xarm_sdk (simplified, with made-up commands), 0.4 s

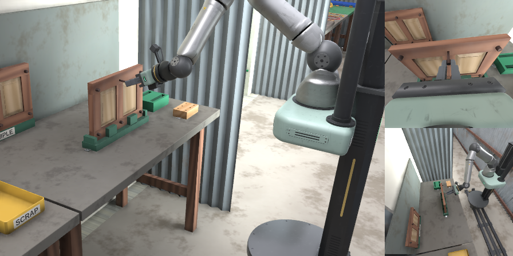R 657 247 215, 91 -1 -43, -1 -100 0, 10. Base. Camera -182 1504 690, 39 -83 -39, -89 -44 6
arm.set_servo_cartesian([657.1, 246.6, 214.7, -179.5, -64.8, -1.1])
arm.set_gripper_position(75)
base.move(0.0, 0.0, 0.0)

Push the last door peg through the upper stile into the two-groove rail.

arm.set_servo_cartesian([675.6, 246.4, 214.5, -179.5, -64.8, -1.0])
arm.set_gripper_position(0)
